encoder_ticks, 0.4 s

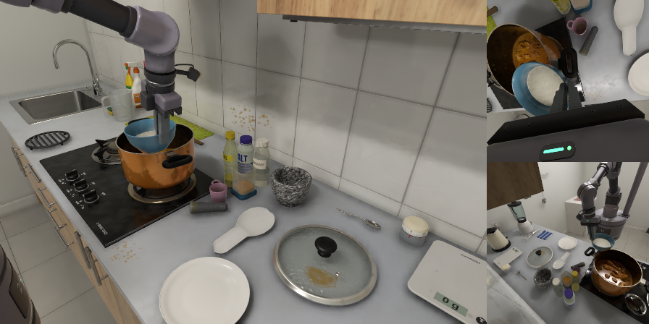R joints 5 34 81 -7 77 -30, 558 20 259, 2 24 -97, -4 -97 -24, 6. Torso joints 219. Camera 217 -634 588, 61 62 -50, 72 -70 0
2100,2437,2974,1973,2923,1703,6,219

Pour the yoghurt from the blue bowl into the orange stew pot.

2013,2545,2774,1919,2986,1799,0,219
